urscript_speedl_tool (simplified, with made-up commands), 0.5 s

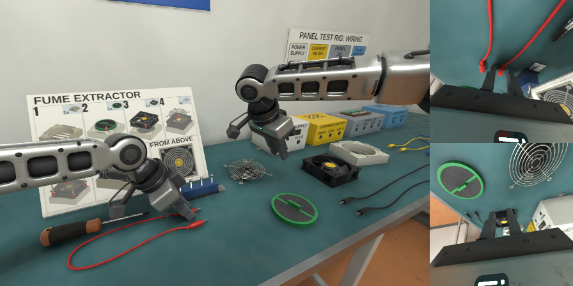R 172 222 438, 45 87 22, -44 0 90, 24. L -66 325 336, 45 87 22, -45 0 90, 23. Base. Head -23 24. Camera 341, 0 41 91, 100 0 0

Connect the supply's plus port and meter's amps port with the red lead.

right: speedl(in_tool([0.002, -0.001, -0.001, 0.00, 0.00, 0.00]), a=5)
right: rq_move(200)
left: speedl(in_tool([-0.012, 0.000, -0.020, -0.01, 0.00, -0.01]), a=5)
left: rq_move(254)
set_base([0.000, 0.000, 0.000])
set_head([0.00, 0.00])
